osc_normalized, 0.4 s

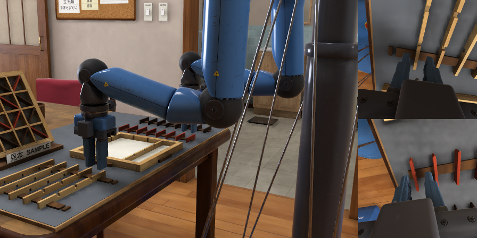R 350 -190 773, 0 0 -100, 100 0 0, 26. L 387 253 777, 0 0 -100, 100 1 0, 26. Base. Camera -249 1004 1120, 46 -86 -23, -88 -47 1

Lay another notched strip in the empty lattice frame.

[0.000, 0.000, 0.000, 0.000, 0.000, 0.000, 0.45, -0.002, 0.289, -0.049, 0.000, 0.000, 0.000, 0.44, 0.000, 0.000, 0.000]
